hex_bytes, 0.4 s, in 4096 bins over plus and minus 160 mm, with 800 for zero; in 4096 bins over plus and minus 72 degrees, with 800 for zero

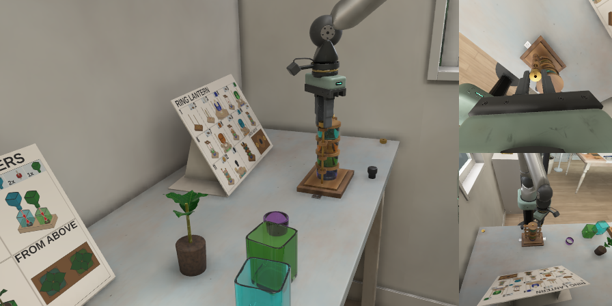R 228 293 995, 0 100 0, -39 0 92, 23. Base. Camera 489, -2 34 94, 100 6 0

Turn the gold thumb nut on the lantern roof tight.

8007FB801802802D30DC4800800800
